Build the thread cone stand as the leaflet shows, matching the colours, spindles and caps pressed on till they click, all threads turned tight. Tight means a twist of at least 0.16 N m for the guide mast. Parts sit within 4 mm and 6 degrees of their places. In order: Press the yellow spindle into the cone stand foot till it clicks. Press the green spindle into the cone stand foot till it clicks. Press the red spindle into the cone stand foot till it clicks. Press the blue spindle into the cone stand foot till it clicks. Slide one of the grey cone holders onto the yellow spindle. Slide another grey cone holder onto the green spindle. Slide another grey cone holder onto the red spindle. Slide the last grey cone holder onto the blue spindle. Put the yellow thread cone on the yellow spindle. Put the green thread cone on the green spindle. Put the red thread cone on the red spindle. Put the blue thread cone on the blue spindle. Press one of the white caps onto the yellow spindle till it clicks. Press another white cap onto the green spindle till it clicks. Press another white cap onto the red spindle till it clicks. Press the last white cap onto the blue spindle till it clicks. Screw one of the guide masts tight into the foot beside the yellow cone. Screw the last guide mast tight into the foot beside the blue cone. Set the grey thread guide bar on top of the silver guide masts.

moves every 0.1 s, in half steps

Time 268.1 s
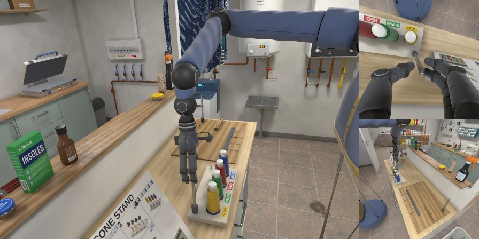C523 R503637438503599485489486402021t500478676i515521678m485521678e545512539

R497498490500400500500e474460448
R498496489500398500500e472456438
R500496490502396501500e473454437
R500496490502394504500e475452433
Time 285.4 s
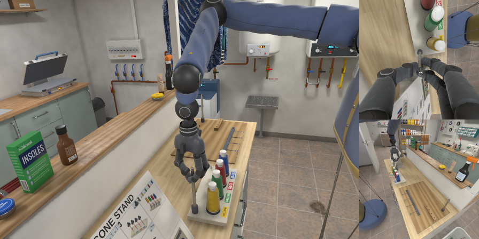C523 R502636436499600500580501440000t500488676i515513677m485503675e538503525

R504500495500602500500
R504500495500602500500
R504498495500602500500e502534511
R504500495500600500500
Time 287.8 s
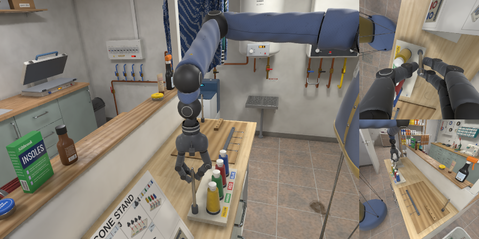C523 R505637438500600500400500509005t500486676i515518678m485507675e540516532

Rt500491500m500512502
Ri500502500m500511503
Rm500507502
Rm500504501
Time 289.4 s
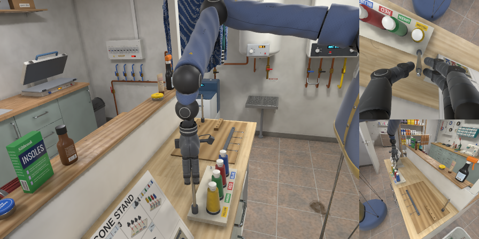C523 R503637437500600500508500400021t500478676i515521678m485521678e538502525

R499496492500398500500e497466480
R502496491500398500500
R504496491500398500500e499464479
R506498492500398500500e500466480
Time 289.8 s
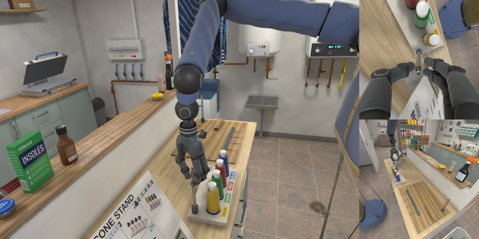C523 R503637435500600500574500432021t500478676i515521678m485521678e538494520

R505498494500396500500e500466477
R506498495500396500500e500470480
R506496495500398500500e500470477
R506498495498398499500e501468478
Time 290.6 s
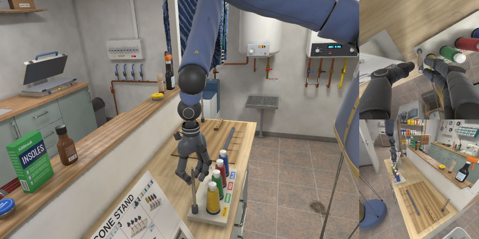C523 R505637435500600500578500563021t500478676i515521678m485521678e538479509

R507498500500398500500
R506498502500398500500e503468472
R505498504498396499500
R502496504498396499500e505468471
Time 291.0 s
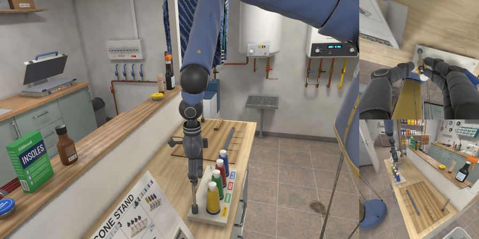C523 R506637436500600500504500600021t500478676i515521678m485521678e539472503

R502498504500398500500
R500496503500398500500
R502498504500396500500e505472464
R499496504500396500500
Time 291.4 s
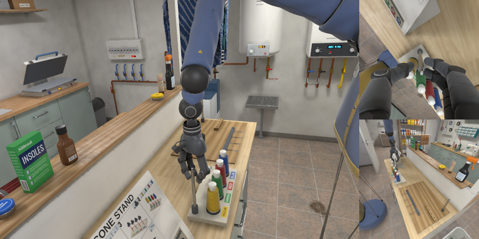C523 R506637437500600500434500575021t500478676i515521678m485521678e540464495

R499498502498398499500
R496496502498406499500
R496498502500424500500e499494484
R498498499500446500500
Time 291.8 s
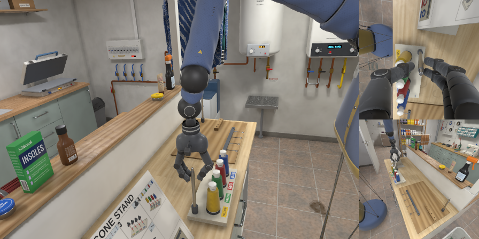C523 R505637438500600500403500523021t500478676i515521678m485521678e541460488

R501498498500474500500
hold
hold
hold
R501496498t500504500i500495500m500496500
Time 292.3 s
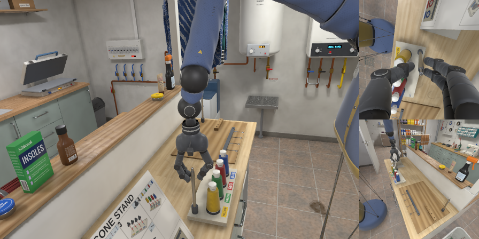C523 R505637438500600500401500516021t500478676i515521678m485521678e541460488

hold
Ri500495500m500496500
R502500497t500504500i500495500m500496500
Ri500499500m500496501
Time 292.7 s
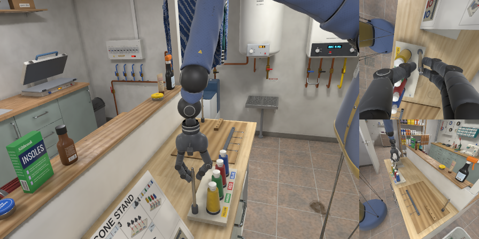C523 R505637438500600500401500516012t500482676i515516678m485516678e541459488

Rt500504500m500496500
R501498498t500504501m500495500
Rt500504501m500494500
Rt500504500m500495500
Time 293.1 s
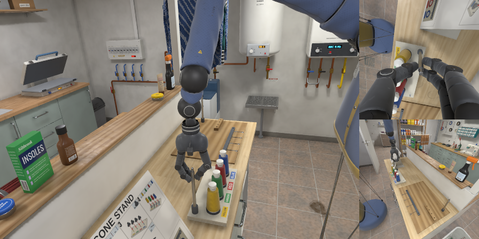C523 R505637438500600500401500516004t500487677i515516679m485510678e541460488

Rt500501499i500498499m500499499
Rt500504498i500495498m500498498
R500498497500502500500t500508496i500491497m500495497
R502498497500522500500t500511495i500490496m500493497
R504498495500544500500e493530542
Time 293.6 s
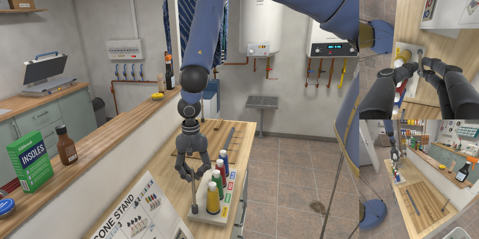C523 R505637438500600500403500522000t500489676i515515678m485505676e541460489

R505498494502570501500e489572597
R506498492502588501500i500490497e487606626
R505498494500598500500e491594598
R503498492500602500500
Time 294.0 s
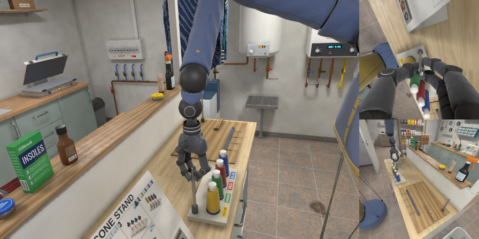C523 R505637437500600499432501573000t500490676i515515678m485503675e539477510

R504498491503604500500
R504498491503604500500
R504498491503604500500e496538522
R503498492500602500500e497536520
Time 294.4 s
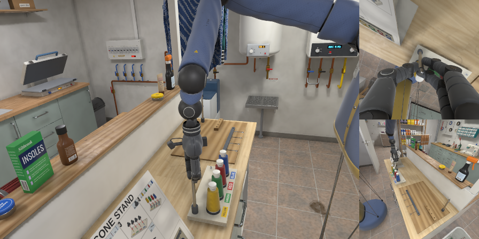C523 R505637436500600500501500600000t500489676i515515678m485503675e538485515

R503498492500602500500e497538520
R503498492500604500500e497538520
R502498491501604498500
R502498491501604498500
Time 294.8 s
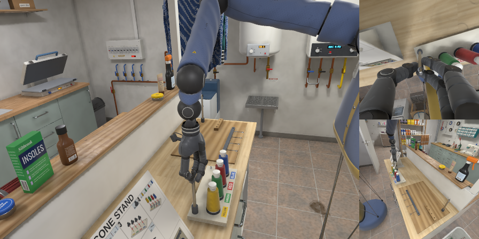C523 R504637435500600500569500572000t500489676i515514678m485503675e538492520

R502498491500604500500
R500498493502602501500e498536516
R502498494500602500500
R500498493501600498500e499534514
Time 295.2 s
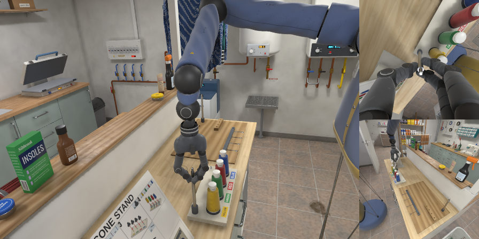C523 R503637436499600500600501506000t500488676i515513678m485503675e538500524

R502498494501596498500e498530509
R502498494500594500500e499512502
R501498496500596500500
R502498497500600500500
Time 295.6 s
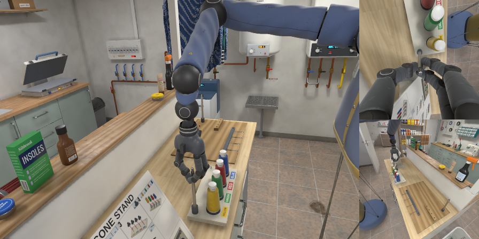C523 R502637436500600500585500447000t500488676i515513678m485503675e538504526

R502498497500602500500e502534514
R502498497500602500500
R504498498500602500500
R505498496500602500500e504534515
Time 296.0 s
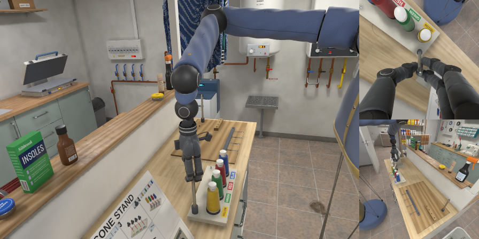C523 R502637437500600500517500402000t500488676i515513678m485503675e539511529

R505498496501600498500
R505498496501598498500
R506498495500598500500e505530514
R508498496502598501500e505524514
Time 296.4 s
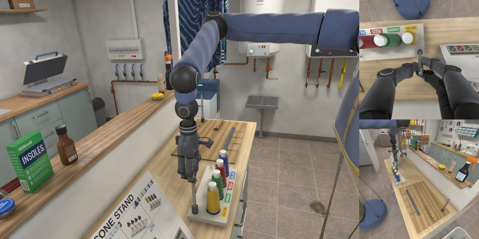C523 R503637438500600500448500415000t500488676i515513678m485503675e540517532

R508498496502598501500e502526507
R508498493500598500500e504532511
R508498493500598500500e504530511
R508498493500590500500e502508504
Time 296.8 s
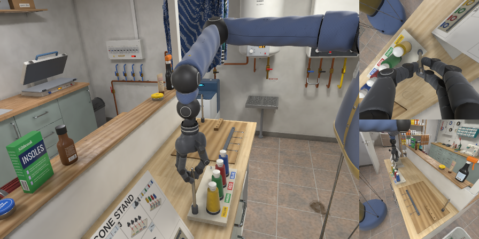C523 R504637439500600500404500470000t500489676i515514678m485503675e541522534

R506498492500574500500e498472493
R505498494502550501500e495458486
R504498495500524500500e499476494
hold
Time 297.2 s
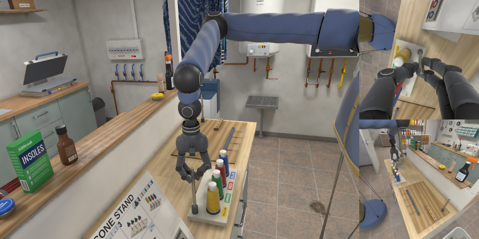C523 R505637438500600500400500509000t500489676i515515678m485503675e540516532

hold
Rt500507497i500492497
Rt500503499i500497499m500499500
Rt500499500i500501500m500501500
Rt500498500i500502500m500502500
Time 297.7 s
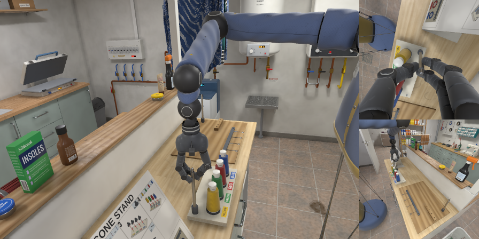C523 R505637438500600500400500509000t500489676i515516678m485503675e540516532

Rt500497500i500503500m500504500
Rt500496500i500504500m500505500
Rt500488500i500511500m500516502
Rt500488500i500508499m500517502
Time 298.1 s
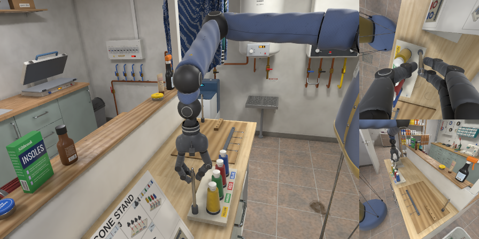C523 R505637438500600500400500509006t500485676i515519678m485507675e540516532

Ri500504499m500514502
hold
R501498496502498501500m500504501
R500498497500478500500t500499501
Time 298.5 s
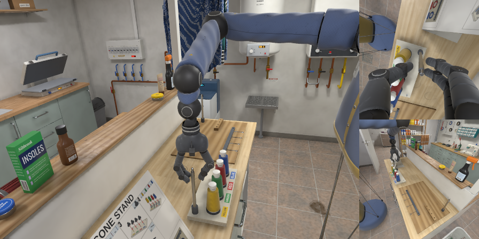C523 R505637438500600500400500508028t500474676i515525678m485524677e540516532

R498498499500454500500
R498496499500430500500e499482494
R497496498500414500500
R497496498500406500500e499472492
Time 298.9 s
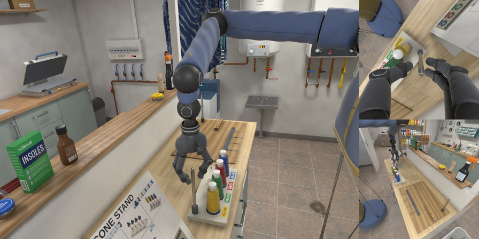C523 R504637438500600500407500463029t500473677i515525678m485525678e540513531

R497498498500402500500
R496498495500402500500e497474488
R496498495500400500500
R496498495500398500500e498470489
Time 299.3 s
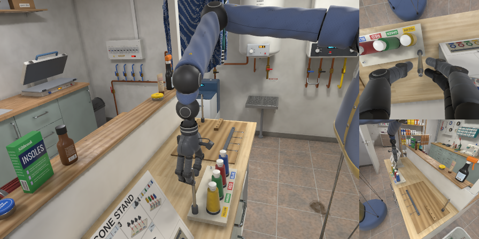C523 R503637438500600500455500411029t500473677i515525678m485525678e539507528

R496498495500398500500
R498496493500400500500e498468483
R500496493500398500500
R500496493500398500500e497468480
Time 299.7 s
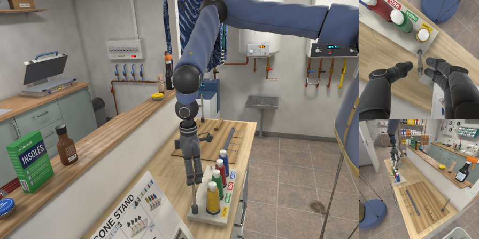C523 R502637437500600500518500402029t500473677i515525678m485525678e538499524

R502498491498398499500
R502498491498398499500e499468479
R505500494500398500500e498466476
R503496492499400502500e500466480
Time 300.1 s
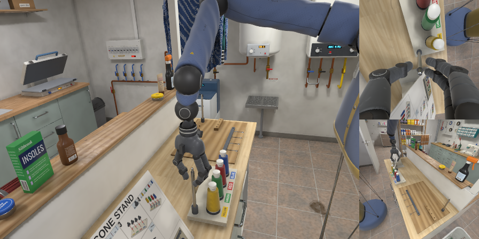C523 R503637436500600500581500441029t500473677i515525678m485525678e538492519

R505496494497400500500e502470487
R505498496494400501500e506474495
R506498499490400503500
R504496501489402502500
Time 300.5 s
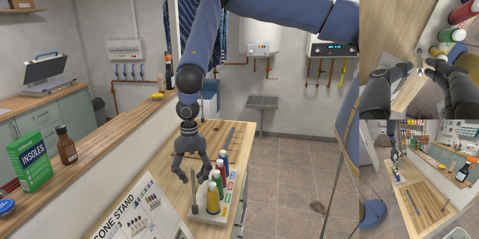C523 R503637436500600496598501519029t500473677i515525678m485525678e539486517

R502496501486406499500e512482514
R502498501484408495500
R500498500484408491500
R498498499486408489500e494486475
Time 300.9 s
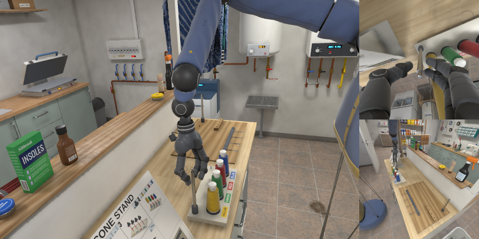C523 R504637436509599488564503577029t500473677i515525678m485525678e540482517

R498498496485408486500
R498500496488406483500
R498506496492404481500
R496534495496412482500e457526392
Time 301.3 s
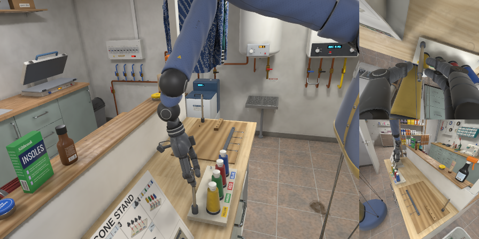C523 R504638436527596492501508600029t500473677i515525678m485525678e536478502

R499568492498426483500e450580417
R502598494500454490500e455626471
R503608500e468642516
R504592501e480630530
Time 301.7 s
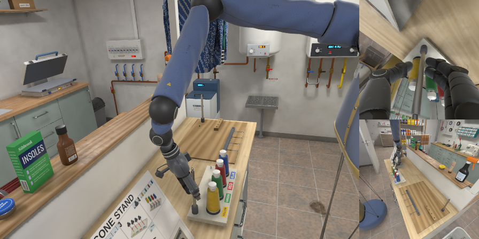C523 R503656436536593502467510594029t500473677i515525678m485525678e528499495

R504566501502500501500e489600522
R504534498e494558511
R504512495
hold
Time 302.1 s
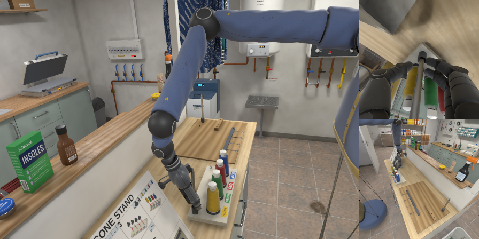C523 R504665436536593503466510594029t500473677i515525678m485525678e526512498

hold
hold
hold
R500498500
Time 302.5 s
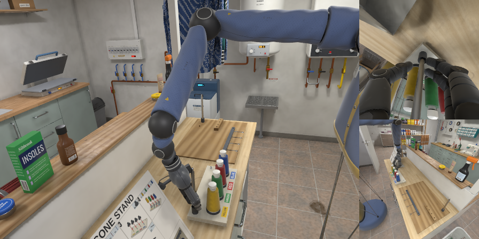C523 R504665436535593503466510594029t500473677i515525678m485525678e526512498

R500498500
R500498500
hold
hold
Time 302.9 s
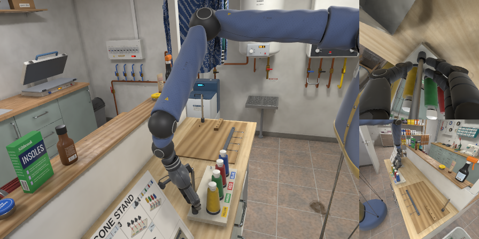C523 R503665436535593503466510594029t500473677i515525678m485525678e526512498

R501508496t500504499i500498500m500497500e498520499
R499520494t500506499i500496500m500495500e497538500
R501528496t500505500e497548510
R500524497t500504500i500496500m500495500e498544506
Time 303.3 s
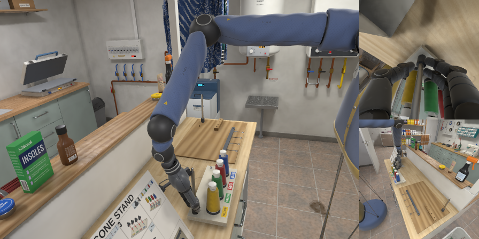C523 R503669436535593503466510594021t500478676i515522678m485521678e526518499

R502520497t500504500i500500501m500495500e497530500
R502512497t500505500i500502500m500501500e498516493
Rt500503499i500498499m500497499
Rt500509496i500490497m500491497
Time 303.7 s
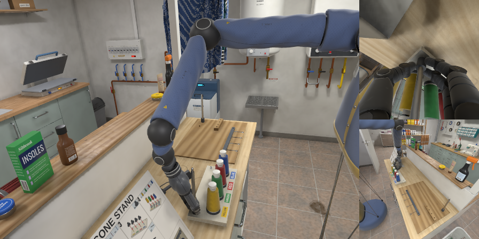C523 R503672436536593503466510594017t500481676i515522678m485520678e526521499

R501500498t500516493i500484495m500485495
Rt500518492i500484495m500484494
Ri500484495m500484494
R501498496500502500500t500518492
R500498497500510500500
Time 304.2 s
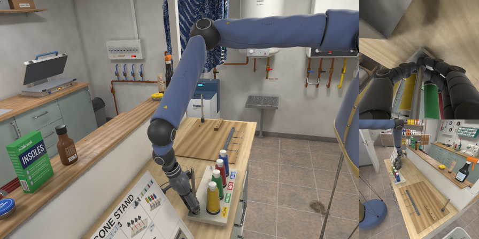C523 R503672436535593503468509594014t500482676i515520677m485518678e526521499

R501500498500522500500
R501500498498538499500
R500500500498548499500
R500500500500554500500
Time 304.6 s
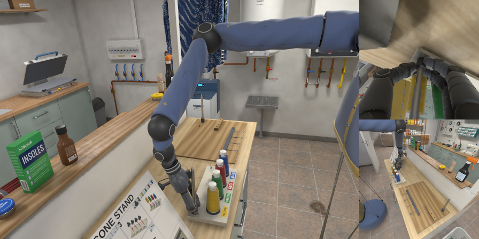C523 R503672436535593494490510599014t500482676i515520677m485518678e529526509

R501500498500556500500
R501500498500556500500
R501500498497556500500
R503500500497556500500
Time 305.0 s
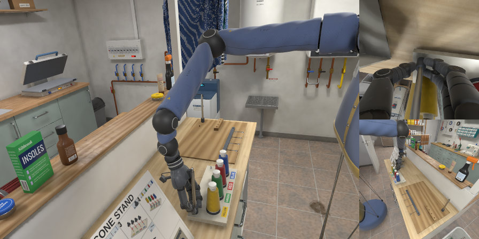C523 R502672437529594480535510593014t500482676i515520678m485518678e535533524

R503500500500554500500
R502500497500544500500
R502500497498532499500
R502500497497518500500
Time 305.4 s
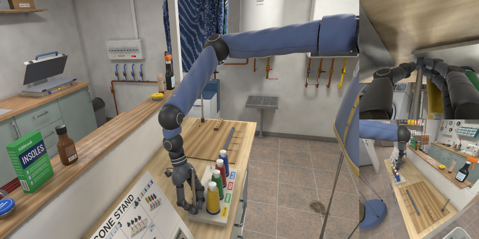C523 R502672437523594473558509581014t500482676i515520678m485518678e542539535

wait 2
Rt500514494i500488496m500488496
Rt500505499i500496499m500496499
Rt500499500i500501500m500501500
Rt500498500i500502500m500502500
